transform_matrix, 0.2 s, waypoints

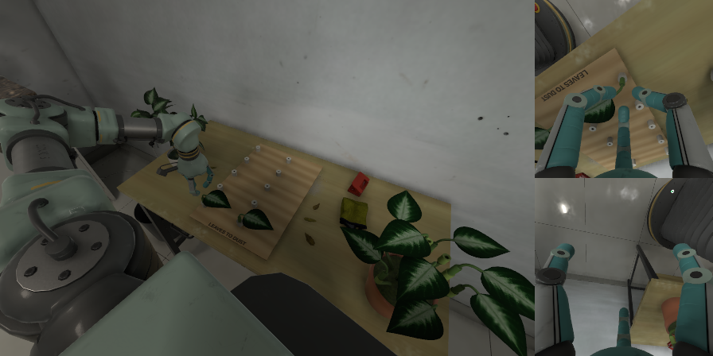R 252 -430 201, 0 0 -100, 17 99 0, 142, tips 0 -82 147, 71 41 147, -71 41 147. L 326 565 119, -1 6 -100, -17 98 6, 28, tips 0 22 146, 19 -10 146, -19 -11 147. Base. Head 40 46. Camera 85 52 700, 53 44 -72, 64 -77 0
right matrix: -0.986 0.165 0.001 0.252 0.165 0.986 0.002 -0.430 -0.001 0.002 -1.000 0.201; gripper: 0.142; thumb: 0.000 -0.082 0.147; index: 0.071 0.041 0.147; middle: -0.071 0.041 0.147
left matrix: -0.985 -0.170 -0.009 0.326 -0.170 0.984 0.058 0.565 -0.001 0.059 -0.998 0.119; gripper: 0.028; thumb: 0.000 0.022 0.146; index: 0.019 -0.010 0.146; middle: -0.019 -0.011 0.147
base: 0.000 0.000 0.000
head: 0.698 0.806

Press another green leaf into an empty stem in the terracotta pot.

right matrix: -0.986 0.165 0.001 0.252 0.165 0.986 0.003 -0.430 0.000 0.003 -1.000 0.201
left matrix: -0.986 -0.167 -0.008 0.326 -0.167 0.984 0.059 0.565 -0.002 0.059 -0.998 0.115; index: 0.019 -0.011 0.146
